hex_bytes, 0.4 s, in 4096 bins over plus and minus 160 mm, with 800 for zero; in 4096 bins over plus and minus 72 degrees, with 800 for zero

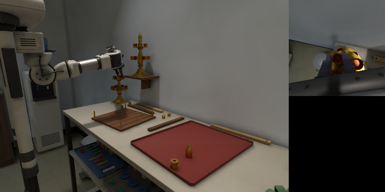R -202 163 1498, 21 86 46, 91 0 -42, 27. Base. Camera 387, 0 22 97, 100 1 0

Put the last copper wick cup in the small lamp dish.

8008008008008048009F1800800800
